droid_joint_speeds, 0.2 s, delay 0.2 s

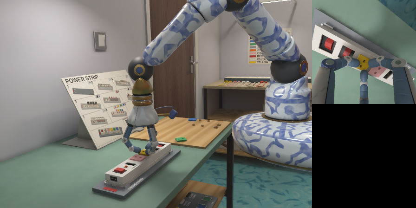R joints -61 44 -26 95 25 47 -65, 427 342 49, 0 0 -100, 0 100 0, 22, tips 0 -19 132, 17 10 132, -17 10 132. Torso joints 499. Base. Camera 10 1021 348, 47 -86 -19, -88 -47 -4

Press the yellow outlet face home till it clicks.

[0.03, 0.07, 0.04, -0.01, 0.02, -0.06, -0.02, 0.84, 0.000, 0.000, 0.000, 0.000, 0.000, 0.000, 0.000, 0.000, 0.000, -0.001, 0.000, 0.000, 0.00]
